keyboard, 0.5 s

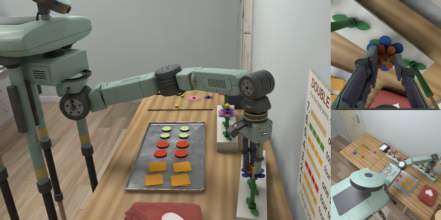R 218 551 826, 0 100 0, 36 0 -93, 27. Base. Camera 1479, -3 40 92, 100 7 0

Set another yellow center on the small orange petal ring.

> a22 r45 w60 q4 z4
